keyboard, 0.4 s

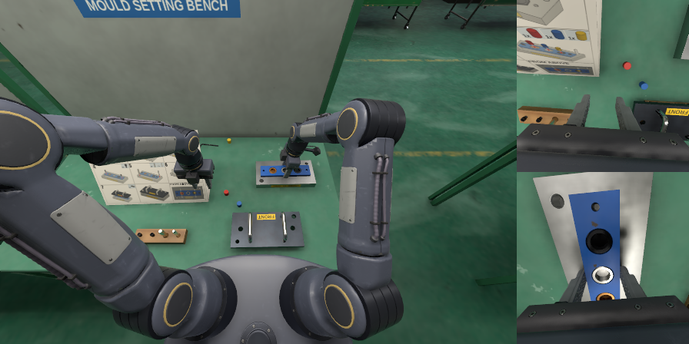R 120 686 499, -15 99 0, 2 0 -100, 54. L -199 580 356, 0 100 0, 100 0 0, 41. Base. Head 0 54. Camera 731, 0 82 58, 100 0 0

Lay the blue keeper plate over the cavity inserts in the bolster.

R> f2 z15
